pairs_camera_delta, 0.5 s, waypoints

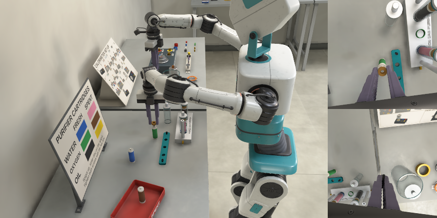R -41 -219 1683, 6 83 55, 35 -54 77, 4. L -48 60 1530, 6 83 55, 99 1 -12, 23. Base. Camera 995, -6 -83 -55

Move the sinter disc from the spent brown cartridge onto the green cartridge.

R: position x=+0 y=+0 z=+0 grip=-4 | L: position x=+1 y=+15 z=+12 rotation rx=+0.0 ry=-0.1 rz=+0.1 grip=-8 | base forward=+0 left=+0 turn_left=+0.0
